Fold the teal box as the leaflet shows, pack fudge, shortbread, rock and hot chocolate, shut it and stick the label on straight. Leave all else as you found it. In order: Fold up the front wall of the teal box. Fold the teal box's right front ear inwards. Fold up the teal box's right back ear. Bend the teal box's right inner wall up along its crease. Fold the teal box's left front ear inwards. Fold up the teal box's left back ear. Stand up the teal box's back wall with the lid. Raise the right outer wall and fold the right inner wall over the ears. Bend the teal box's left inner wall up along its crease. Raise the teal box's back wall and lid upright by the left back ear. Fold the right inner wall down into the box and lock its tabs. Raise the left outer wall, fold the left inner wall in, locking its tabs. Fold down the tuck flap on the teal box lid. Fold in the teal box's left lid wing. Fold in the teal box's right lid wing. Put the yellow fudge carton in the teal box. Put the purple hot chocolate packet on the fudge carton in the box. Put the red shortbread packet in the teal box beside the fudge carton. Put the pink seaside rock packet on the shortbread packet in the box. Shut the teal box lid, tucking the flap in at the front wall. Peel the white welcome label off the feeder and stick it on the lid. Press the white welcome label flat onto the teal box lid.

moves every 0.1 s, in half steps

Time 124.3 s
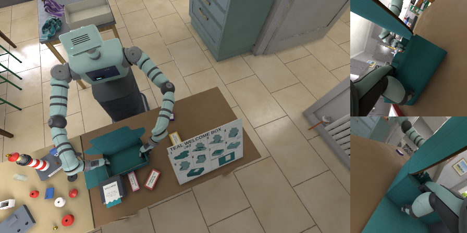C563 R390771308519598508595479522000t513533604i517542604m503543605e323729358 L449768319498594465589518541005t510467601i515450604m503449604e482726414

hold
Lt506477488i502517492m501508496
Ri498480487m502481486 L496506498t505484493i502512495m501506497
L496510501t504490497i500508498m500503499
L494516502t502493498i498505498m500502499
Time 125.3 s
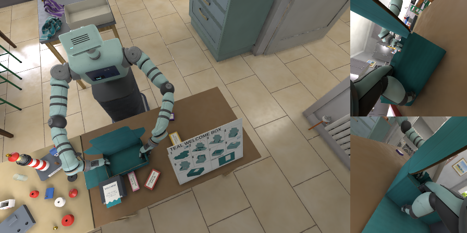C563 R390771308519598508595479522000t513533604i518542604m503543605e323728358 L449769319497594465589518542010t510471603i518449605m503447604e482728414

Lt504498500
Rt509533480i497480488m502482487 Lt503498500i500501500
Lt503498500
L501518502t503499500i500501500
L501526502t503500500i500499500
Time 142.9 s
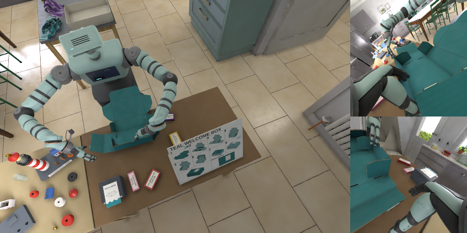C563 R368754320521594527572504430081t513490603i517589604m503589606e280714366 L448746345496599515594498535074t513504605i518417606m503416606e487707416

L500500503
hold
hold
hold
R500478503t500505501i500495501m500495500e505488497 L503500493t500496500i500504500m500504500
R500456503t500510501i500489501m500489500e505476497 L504500485
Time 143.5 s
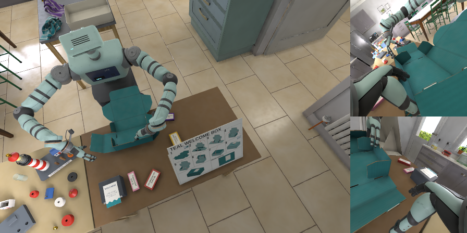C563 R368752320521594527572504430081t513491604i517588605m503588606e280713366 L448747344496599515594498535072t513503605i518418606m503417606e487707415

R501436504500498500500t500513501i500488501m500489500 L505500479t500499500i500501500m500499500
R505426511499494498500t500512500i500488500m500489500 L507502478t500491501i500504501m500503500
R525444536494476499500t500511500i500489500m500489500 L507504478t501479500i499512501m500507500e472516474
R545472561488454501500t500510500i500490500m500488500 L505506479t501471498i499518500m500511499e472520474
R555490574486444500500t500511500i500495500m500496500 L506510481t501480498i500512500m500507500e470516475
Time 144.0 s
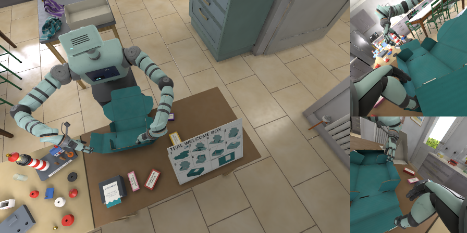C563 R373739327516595526583501445048t513509605i517569606m503570606e283708365 L450748338496599516594498535043t513484605i517432607m503425605e481710409

R556500576486442498500t500501500i500499500m500499500 L506510481t501487497i500510498m500511499e468514476
R554502577486442498500t500503499i500497499m500497499 L504508485t500493497i500510497m500514499e469512477
R554502577486442500500t501516497i500487498m500491498 L504508488t500498499i500506498e471512479
R554502577486442500500t500501500i500499500m500498500 L503504493t499507501i500497500m500502500
R554504577487442499500 Lt499516502i501490501m500495501
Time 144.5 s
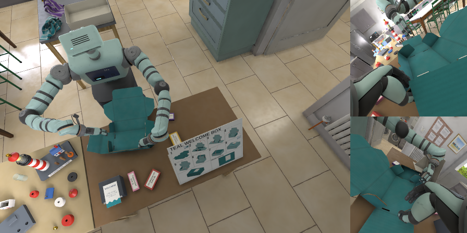C563 R388740347504598517600496497028t513521603i517560605m503563604e294712360 L451751333496599516594498535019t513473603i517443604m503440604e475712405

R546502565489452498500 Lt499522502i501486501m500489501
R524498537494474499500m500501500 Lt500521501i500484501m500485501
Rt500498500 L498496504t501518500i500487500m500484500
Lt501513499i500492500m500486499
R498498501500500500500 Lt501509499m500490499
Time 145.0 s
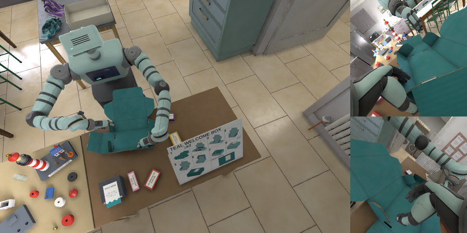C563 R394740356501599513598496520039t513514604i517565605m503566605e302714358 L451751333496599515594498535063t512499605i518424606m503422606e475712405

hold
R500496503
Lt500501500m500500499
Lt500499500m500502500
R504498509497494500500 Lt500498500
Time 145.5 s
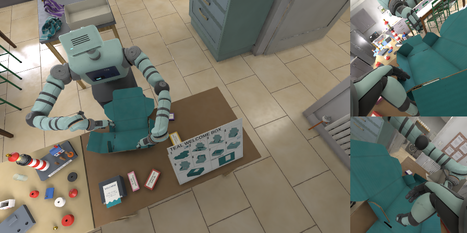C563 R394740356501599513598496520040t513513604i517565605m503566605e302714358 L451751333496599515594498535073t513505604i518422606m504417604e475712405

R513500518497488500500 Lt500496501m500503501
R512500516497490500500 Lm500504501
Lt500497501
Lt500498500m500502500
hold
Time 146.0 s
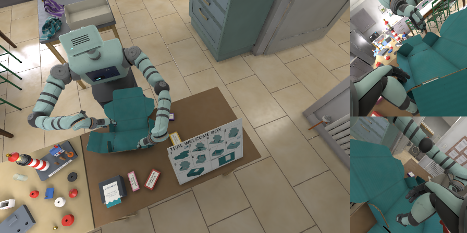C563 R396741358501599511596497527040t513513604i517565605m503566605e304714357 L451751333496599515594498535066t513501605i518422606m504421605e475712405

hold
hold
R497496502
R494496502 L498496504
hold
hold
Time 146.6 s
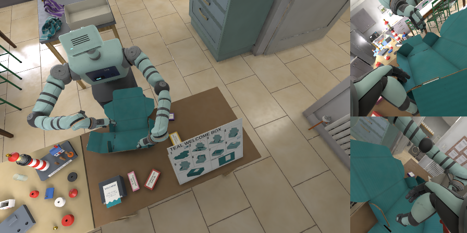C563 R395741358501599511596496527040t513513604i517565605m503566605e303714357 L451751333496599515594498535066t513500605i518422606m504421605e475712405

L499496506
hold
hold
R490510510489506498500t500503500i500497500m500497500
R483524517475512496500t500505500i500495500m500495500
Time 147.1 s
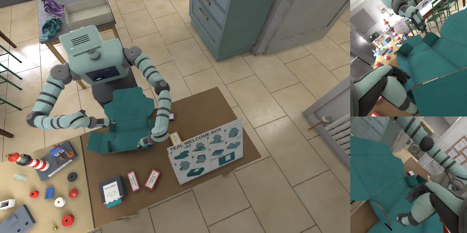C563 R394743359502600505597497524037t513514604i517564605m503564605e302715358 L451751333496599515594498535066t513500605i518422606m504421605e475712405

R476534524465516493500t500505500m500495500
R474540526463518492500t500505500i500495500m500495500
R481542521474512494500t500504500i500495500m500495500
R491542511488504496500t500504500i500495500m500495500
R498540504t500504500i500495500m500495500
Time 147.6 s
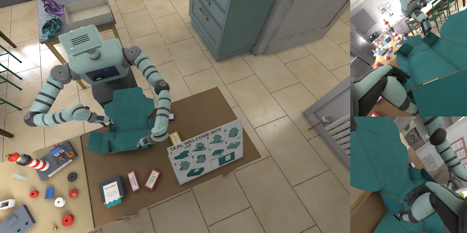C563 R390754363506598482599496514023t513521605i517556605m503556605e292720361 L451751333496599515594498535066t513500605i518422606m504421605e475712405

R501532502t500504500i500495500m500495500
R500518503t500505500i500495500m500495500
Ri500495500m500495500
Rt500505500i500495500m500495500
Rt500505500i500494500m500495500
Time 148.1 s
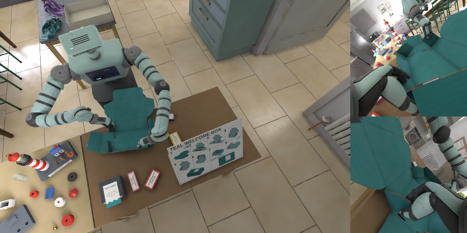C563 R390758363506598482599496514009t513527605i517549606m503549605e292723362 L451751333496599515594498535066t513500605i518422606m504421605e475712405

R500496500t500505500i500494500m500495500
Rt500505500i500494500m500495500
Rt500505500m500495500
Rt500503499m500499499
Rt501510496i500492497m500498498
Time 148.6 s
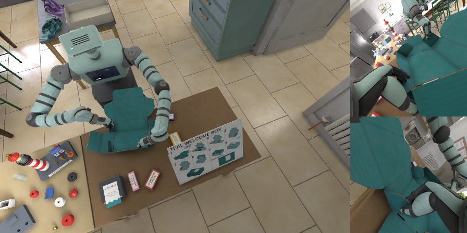C563 R390758363506598482599496514000t513531605i517544606m503544605e292723362 L451751333496599515594498535066t513500605i518422606m504421605e475712405

Rt502517493i499488495m501496497
Rt502519492i499487494m501495497 Lt500498500i500502500m500503500
R499498498506500501500i498486493m501494497 L499496498497500500500t500492500i500507500m500508500
R499496496511502502500i498486494 L500494493494500499500t500488500i500511500m500512500
R500496490520500503500i495487494m500495498 L501490487492500499500t500489500i500511500m500512500
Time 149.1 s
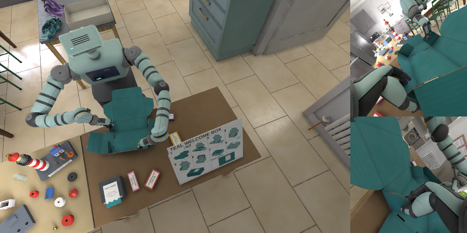C563 R390758362505599488599497513000t514532604i517543606m504543604e292723362 L452751332496599513594499535048t513491605i518430606m504431605e475712405

R501496484525498504500 L502486482489500498500t500497500i500501500m500501500
R503498483527500503500 L502478479486500498500t501484498i500510499m500505499
R501498484527500503500 L502472479486500498500t500498500i500504500m500503500
R501498484524498503500 L501462487489500498500t500499500i500502500m500502500
R501500487520498503500 L495456496492498499500t499503500i500499500m500501500
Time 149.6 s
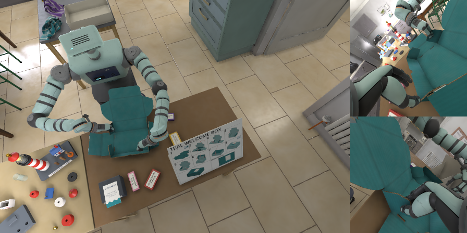C563 R390758358502599512599496514000t514532604i519542606m504542605e295723361 L452744326498600502594501535035t513484604i518436606m504436605e472709403

R501498494511500502500 L470468502494500499500
R500498500 L441484503
L419494503497502502500
R498498501500500500500 L409500503496504505500
L406504502496504508500e478512486
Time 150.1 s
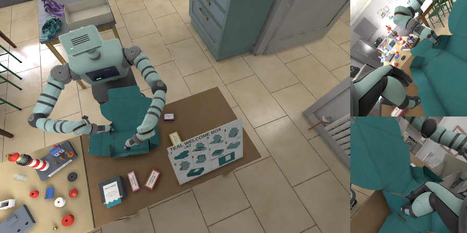C563 R390758357502599516599496514000t514532604i519542606m504542605e296723360 L436741325497600499594503534035t513484604i518437605m504436605e472709402

L406508502494506509500e475512486
L405508504494508509500e470516482
L405510504495508511500
L406508502495506511500
L411506502494506509500
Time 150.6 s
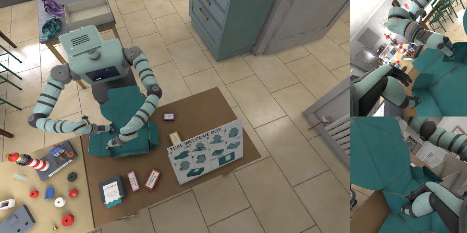C563 R391758357502599516599496514000t514532604i519542606m504542605e296723360 L407745325488599494595514527035t513484604i518437605m504436605e464713399

L422506504495506506500
L439504504496504505500
L466502504498502504500
hold
hold
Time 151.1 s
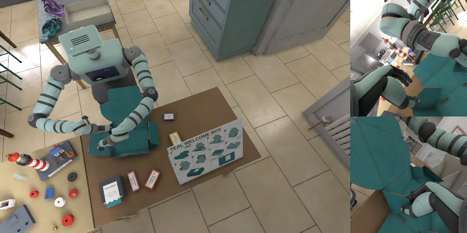C563 R390758357502599516599496514000t514532604i519542606m504542605e296723360 L396746326484598493596517524035t513484604i518437605m504436605e458716396

L502496503
Rt502519492i497486493m500496498
hold
L501496502
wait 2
L502514499t500498500i500503500m500502500
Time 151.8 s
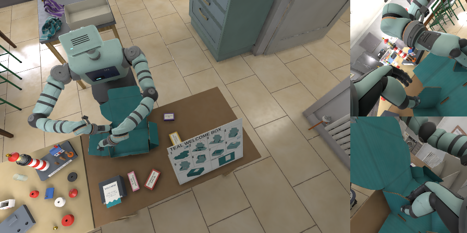C563 R390758357502599516599496514000t514532604i518542605m504542605e296723360 L396746325484598493596517524035t513484604i518437605m504436605e458716396

L502532496t500496500i500505500m500505500
L501538494i500505500
L499538496t500496500i500505500m500505500
L499536496500498500500t500497500i500505500m500505500
L500534497t500497500i500505500m500504500
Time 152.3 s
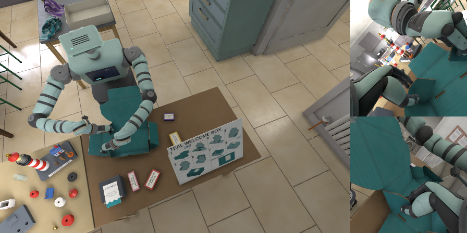C563 R390758357502599516599496514000t514532604i518542605m504542605e296723360 L396757323484598493595517524024t513480604i518444605m504443605e455722396

L500520500t500497500i500505500m500505500
Lt500497500i500505500m500505500
Lt500496500i500505500m500505500
Lt500496500i500505500m500505500
Lt500496500i500506500m500505500
